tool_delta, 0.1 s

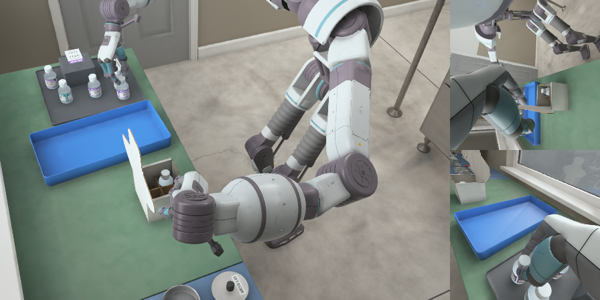R -334 1135 1421, 29 94 -18, -51 -1 -86, 9, tips 21 36 153, 23 78 154, 9 54 88. L -84 933 702, -57 76 31, -41 7 -91, 20, tips 22 -30 153, 23 -86 155, 9 -54 93. Base. Camera 1234, 4 73 68, 100 -5 0

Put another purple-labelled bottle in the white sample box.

R513501469500500500491t501512497i502489497m500500496 L500500500500500500499t500500501i500500500m500500501 B500500500
